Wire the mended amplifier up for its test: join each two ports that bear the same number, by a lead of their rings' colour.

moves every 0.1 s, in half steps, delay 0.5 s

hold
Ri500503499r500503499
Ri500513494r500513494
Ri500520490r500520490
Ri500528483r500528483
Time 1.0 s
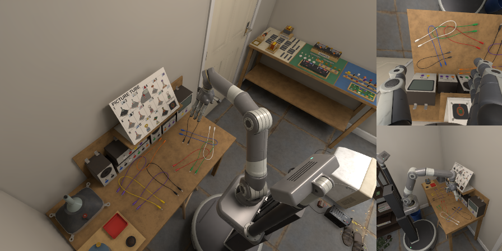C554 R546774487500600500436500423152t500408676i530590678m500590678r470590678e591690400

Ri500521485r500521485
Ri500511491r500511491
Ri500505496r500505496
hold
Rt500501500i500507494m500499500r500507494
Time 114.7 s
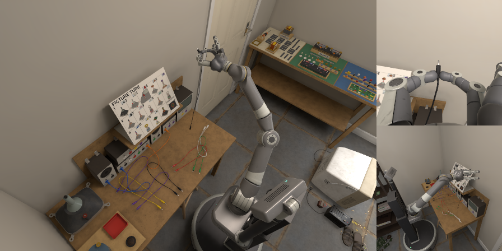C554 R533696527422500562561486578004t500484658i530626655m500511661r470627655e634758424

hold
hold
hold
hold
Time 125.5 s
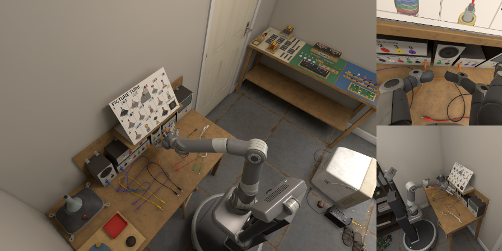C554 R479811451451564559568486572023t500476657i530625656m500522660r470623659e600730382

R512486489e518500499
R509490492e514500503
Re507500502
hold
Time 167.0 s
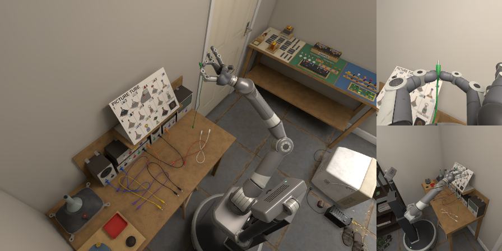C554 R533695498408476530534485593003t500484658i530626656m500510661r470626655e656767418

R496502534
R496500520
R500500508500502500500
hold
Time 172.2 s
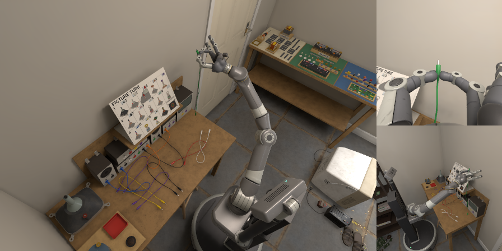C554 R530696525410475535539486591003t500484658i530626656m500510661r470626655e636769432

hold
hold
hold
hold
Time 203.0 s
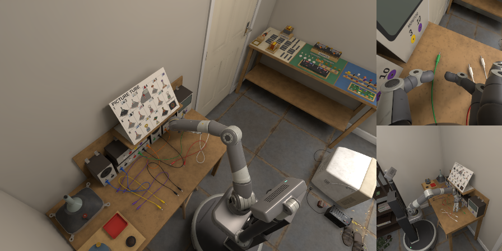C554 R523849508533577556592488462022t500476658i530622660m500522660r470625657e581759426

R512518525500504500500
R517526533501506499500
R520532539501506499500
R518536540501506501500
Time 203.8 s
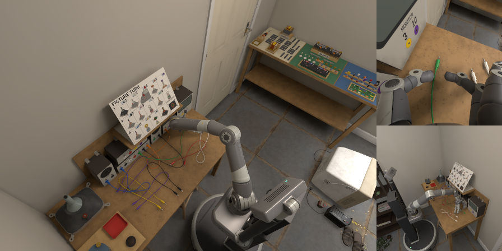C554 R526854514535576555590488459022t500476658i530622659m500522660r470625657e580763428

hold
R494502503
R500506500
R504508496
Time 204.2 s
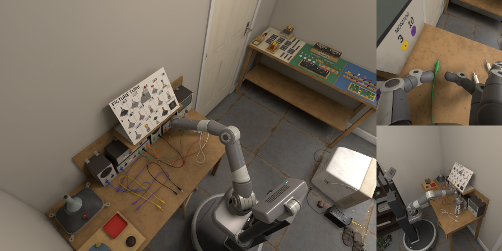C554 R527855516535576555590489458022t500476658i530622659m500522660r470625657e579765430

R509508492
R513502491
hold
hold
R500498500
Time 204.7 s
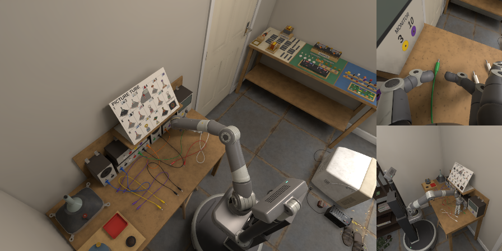C554 R527855516535576555590489458022t500476658i530622659m500522660r470625657e579765430

hold
R500500500
R500502503
R500506506500498500500
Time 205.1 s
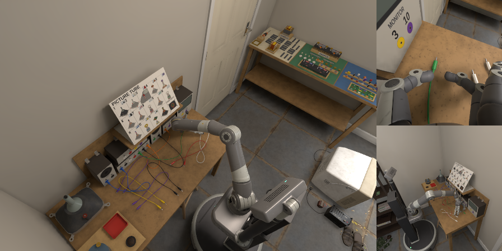C554 R529857514535576555590489458022t500476658i530622659m500522660r470625657e581763429

R501510510500496500500
R502514514500494500500
R501518518500494500500
R502520520500494500500
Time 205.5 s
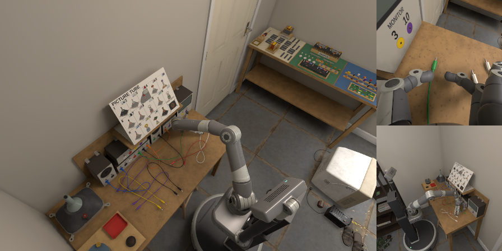C554 R529857514535576555590489458022t500476658i530622659m500522660r470625657e581763429

R502518517501494501500
R501518510501496501500
R501514504500498500500
R499512501
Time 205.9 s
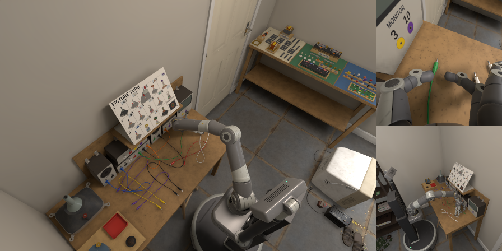C554 R529859517534576556591488460022t500476658i530622659m500522660r470625657e581765430

Rr500496504
Rr500495504
Rr500494505
R500508500t500499501
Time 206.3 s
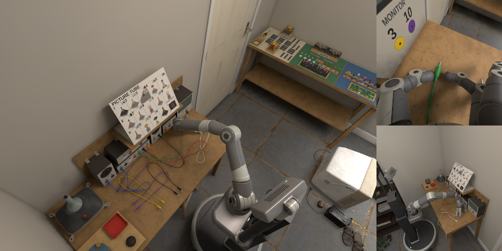C554 R529863520532576557592488464022t500476658i530622659m500522660r470628654e582767433

Rr500495504
Rt500503501i500503497m500496500r500495505
Rt500504501m500495500r500496504
Rm500495500r500497504
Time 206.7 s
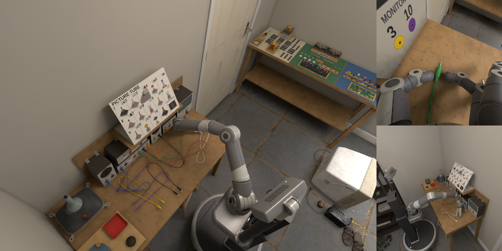C554 R529863520532576557592487464022t500476657i530622659m500522660r470629653e581768433

Rt500504500i500503497m500495500
Rm500495500
Rt500503500m500495500
Rt500503500m500495500
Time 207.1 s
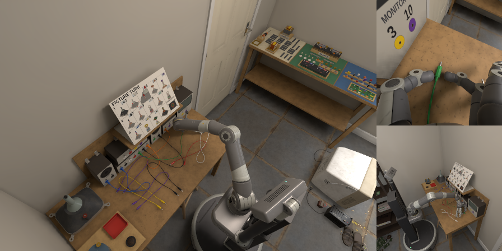C554 R529863520532576557593488464021t500477657i530622660m500521660r470628653e581768433

Rt500503501m500495500
Rt500499500m500499499
Rt500507496i500502498m500486491r500493507
Rt500515490i500499501m500474481
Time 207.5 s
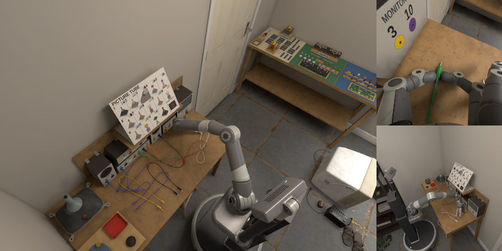C554 R529863520532576557593488464009t500481657i530621661m500514660r470629653e581768433

Ri500496503
Rt500517490i500495504m500473482r500491508
Rt500518489i500495504m500473481r500491508
Ri500494504m500472480
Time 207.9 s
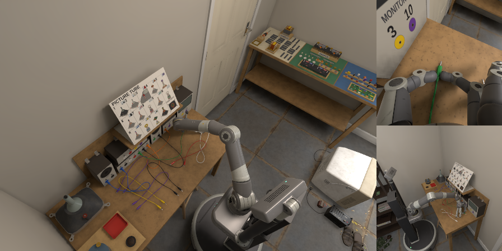C554 R529863520532576557593487464005t500483657i530621661m500512660r470629653e581768433

Rt500519488i500496503m500471479
hold
Rt500519487i500508493m500471478r500499501
Ri500512490
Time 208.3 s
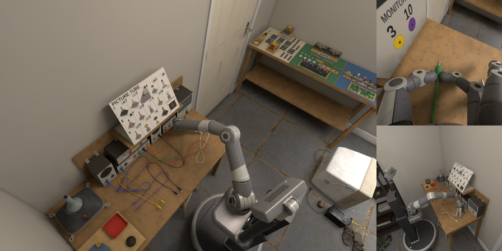C554 R529863520533576556592487464004t500483658i530616665m500511660r470627654e581768433

Ri500513489r500497502
Ri500509492r500495504
Rr500494505
Rr500493507
Rr500492508
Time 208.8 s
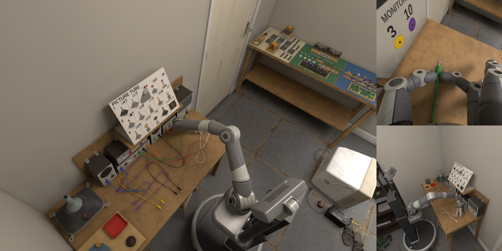C554 R529863520533576556592487464004t500483658i530613667m500511660r470627654e581768433

hold
hold
Rr500499500
Rr500504496
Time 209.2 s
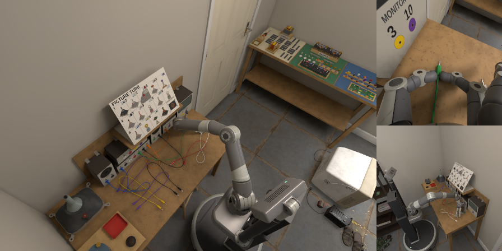C554 R529863520532576557593487464004t500483658i530625656m500511660r470627654e581768433

Rr500504495
hold
hold
Rr500503497
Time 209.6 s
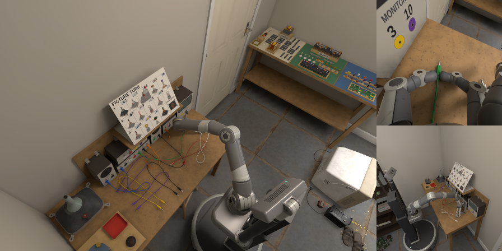C554 R529863520533576556592487464004t500483658i530626655m500511660r470627655e581768433

hold
hold
Rr500495504
hold
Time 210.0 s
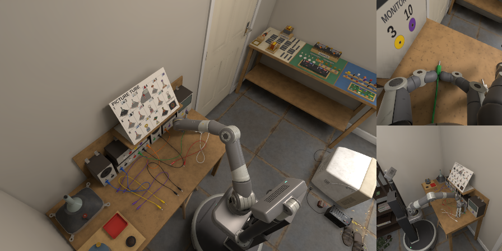C554 R529863520532576557593487464004t500483658i530626655m500511660r470629653e581768433

hold
Rr500495505
Rr500493507
hold
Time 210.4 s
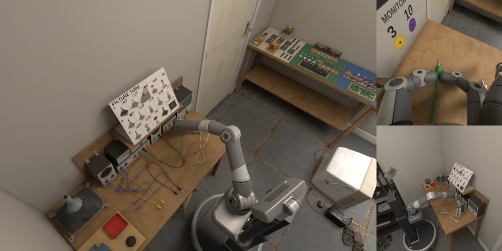C554 R529863520532576557593488464004t500483658i530626655m500511660r470631650e582768433

hold
R501498501r500499501
R500482500
R502454496503494503500r500499501
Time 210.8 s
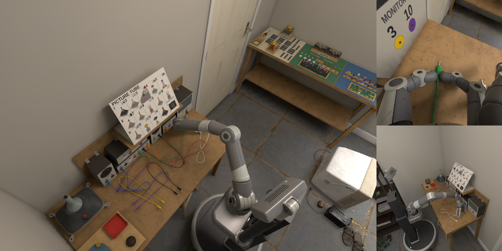C554 R529863520532576557593488464004t500483658i530626655m500511660r470627654e582768433

R501432486501488501500
R503420473500480500500e544446465
R500420462499472499500r500500499
R499420455500468497500
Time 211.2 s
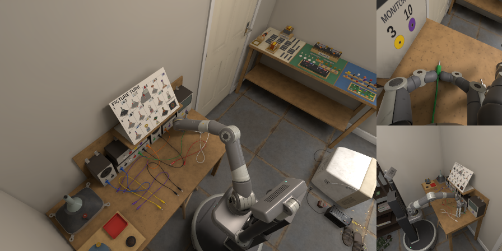C554 R529863520532576557592487464004t500483658i530626655m500511660r470627655e581768433

R492424450499468496500
R489426450497472494500
R491424451497474494500e532458446
R488422451498476491500e529462449
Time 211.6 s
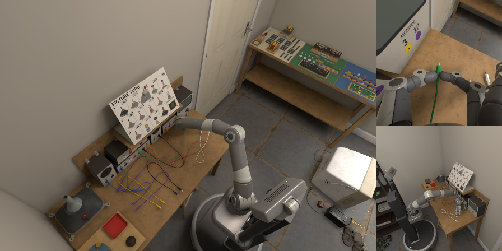C554 R529850517526576560595488473004t500483658i530626655m500511660r470626656e588759427

R488422454498476491500e521466449
R485424454498476491500e517468444
R482424451499478493500e514472444
R473436446500480494500
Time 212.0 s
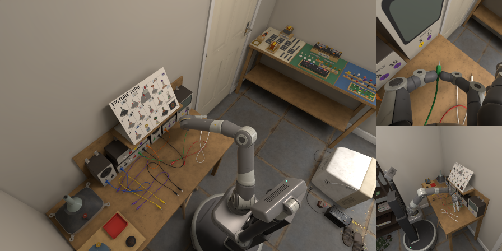C554 R528833507514575564599485496004t500483658i530626655m500511660r470625655e597745414

R460454444499480496500
R446492450499480496500
R437530458502480496500
R436556466502478496500
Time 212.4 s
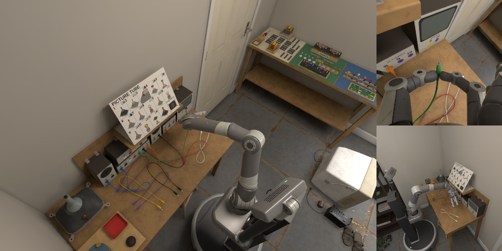C554 R525818497507575566597480513004t500483658i530626655m500511660r470625656e603737402

R440562471502474496500e487518539
R443566473502474496500e488520543
R443568473502474496500e484522542
R442566472503474497500e480524540
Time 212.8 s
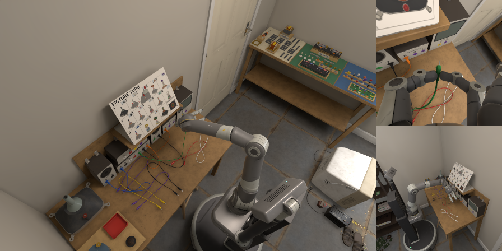C554 R516806484498575566592475530004t500483658i530626655m500511660r470625656e603734393

R443566473503474497500
R443564473504474496500
R442564472504474496500
R442564475503474497500
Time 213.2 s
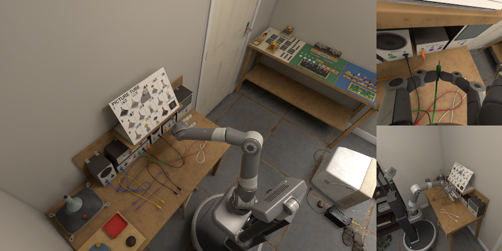C554 R503819477489574566584471546004t500483658i530626655m500511660r470625656e599737401

R441564480503474497500e470542547
R445560491504478499500e471546548
R452554501503482500500
R467540511
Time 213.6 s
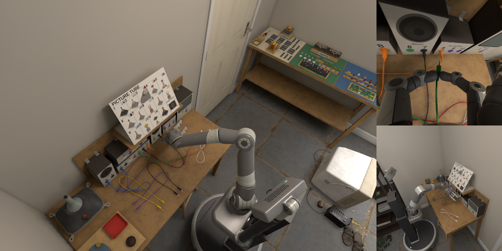C554 R489834471479573565572467561004t500483658i530626655m500511660r470625656e593743410

R484522515500496500500
R495508510
R498502504
hold
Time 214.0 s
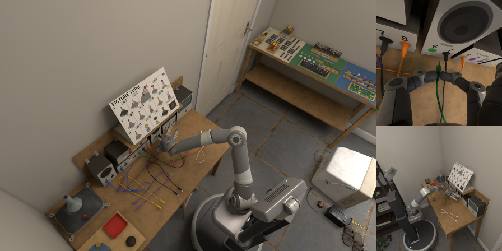C554 R476848466469572562559463572004t500483658i530626655m500511660r470625656e585752420

hold
hold
R498498504
R494498505
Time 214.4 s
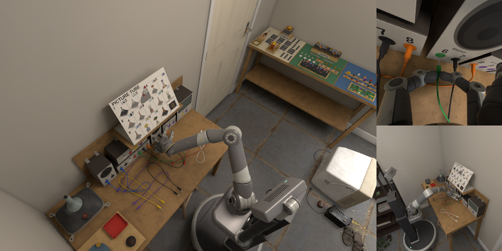C554 R471854468467572561555462575004t500483658i530626655m500511660r470625656e581757424

R493498507500498500500
R491498508
R491498508
R491500505
R491500505
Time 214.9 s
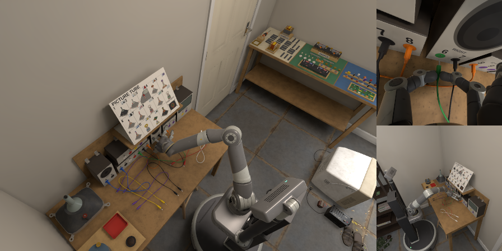C554 R471854468466572561555462575004t500483658i530626655m500511660r470625656e581758424

R494500505
hold
R499498501
hold
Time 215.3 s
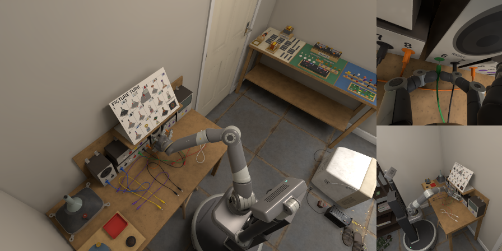C554 R469854470466572560554462575004t500483658i530626655m500511660r470625656e580759425

hold
R496500504
R491500508
R490500509
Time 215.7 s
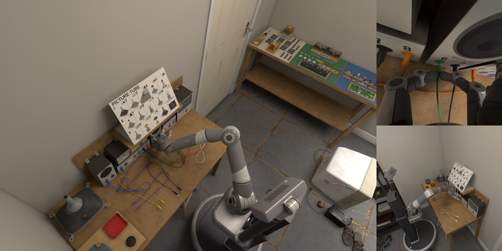C554 R468854471466572560554462575004t500483658i530626655m500511660r470625656e580760425

R493498507
R494498505
hold
hold
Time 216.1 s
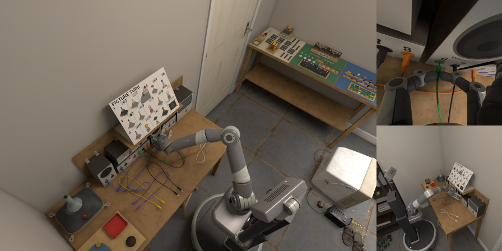C554 R468854471466572560554463575004t500483658i530626655m500511660r470625656e579760426

R495502507
hold
R494502508
hold
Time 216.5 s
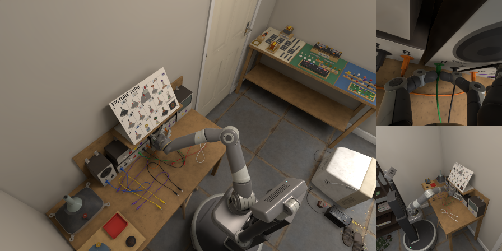C554 R466854472466572560554462575004t500483658i530626655m500511660r470625656e579760426

hold
hold
R497500503t500494500i500498502m500510500r500499502
R499500501t500491501m500515500
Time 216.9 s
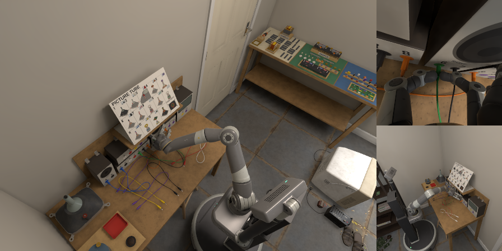C554 R466854472466572560554463575004t500483658i530626655m500511660r470625656e578761426

Rt500489501m500517500r500499502
R503500497t500491500m500509501
R506496492t500494499m500501500e507498499
R509488486m500497500r500501499e512492495
R515476475e515476484
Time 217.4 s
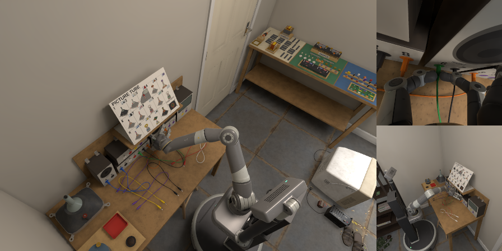C554 R466854473466572560554462575006t500482657i530626656m500512659r470626656e578761426

R520468463t500500501e520464474
R523464460t500503501e521462470
R523466463e521466470
R518474472t500503500
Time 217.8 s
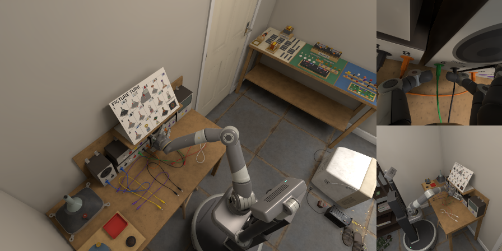C554 R467853472466572560554462575028t500473657i530625657m500524660r470623658e579761426

R511484485t500502500
R505494493
R500498497
hold
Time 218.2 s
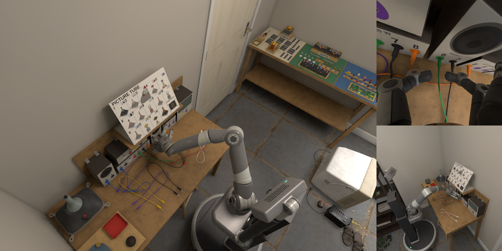C554 R470847465466572561554462575026t500472658i530624657m500522660r470623658e583754421

hold
hold
Re492488483
Re486478464
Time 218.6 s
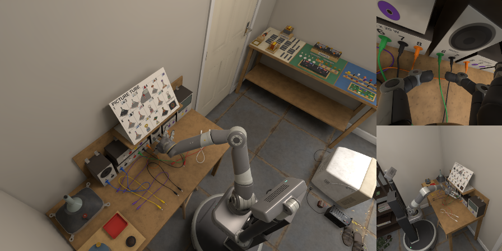C554 R473843461466572560554462575024t500475658i530624657m500522660r470623658e586750417

Re485474460
Re483476461
Re483480461
Re485482463
Re483484464
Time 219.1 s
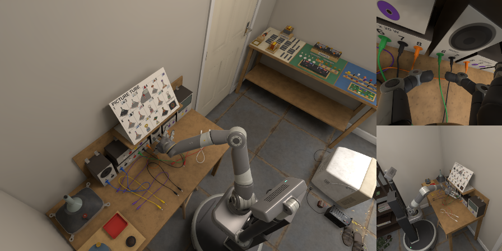C554 R473843461466572560554462575023t500475658i530624657m500522660r470623658e585749416

Re485486465
Re484488468
Re484488468
Re486490470
